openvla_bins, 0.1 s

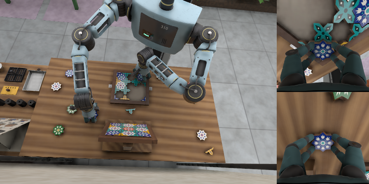R -264 130 886, -8 42 91, -1 -91 42, 43, tips 19 -29 131, 19 30 131, -19 30 131, -19 -30 131. L 19 -99 997, -8 42 91, -69 -68 25, 39, tips 19 28 130, 19 -27 131, -19 -28 131, -19 27 131. Base. Camera 897, 8 -42 -91

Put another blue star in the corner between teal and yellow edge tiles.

128 128 128 128 128 128 59 128 127 128 128 129 128 128 129 128 128 127 128 128 128 128 128 128 128 54 128 131 129 128 123 129 128 123 129 128 133 129 128 128 128
